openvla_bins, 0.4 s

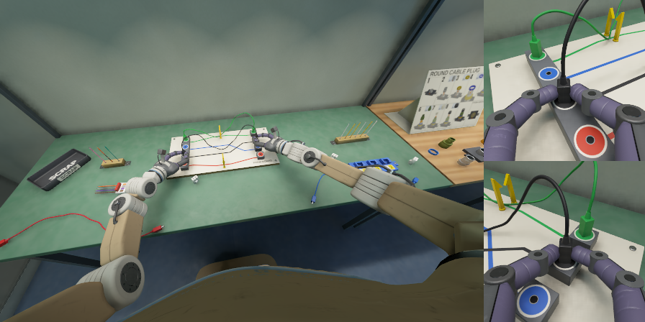R 74 -115 780, -60 -36 72, 77 -50 39, 10, tips 0 -12 146, 0 14 146. L -261 -32 712, 25 -50 83, 96 21 -17, 10, tips 0 13 146, 0 -13 146. Base. Camera 1369, 0 -62 -78

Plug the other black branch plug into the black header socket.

137 128 110 110 139 119 50 128 122 128 128 133 129 124 130 108 106 124 132 46 128 133 128 128 123 128 128 128 128
